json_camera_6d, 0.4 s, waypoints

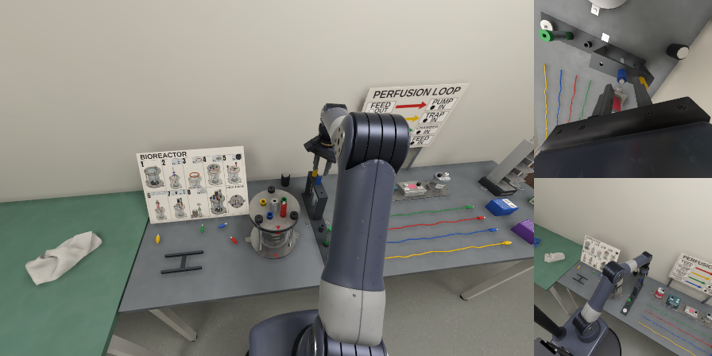R 207 -33 806, 0 72 69, -73 -47 49, 36. Base. Head -7 44. Camera 763, 0 -72 -69
{"arm": {"position": [0.207, -0.033, 0.806], "rotation": [-0.680, 0.504, -0.532, -0.733, -0.472, 0.490], "gripper": 0.036}, "base": [0.000, 0.000, 0.000], "head": [-0.115, 0.760]}

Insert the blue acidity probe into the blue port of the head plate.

{"arm": {"position": [0.207, -0.002, 0.833], "rotation": [-0.680, 0.500, -0.536, -0.733, -0.467, 0.495], "gripper": 0.036}, "base": [0.000, 0.000, 0.000], "head": [-0.114, 0.760]}
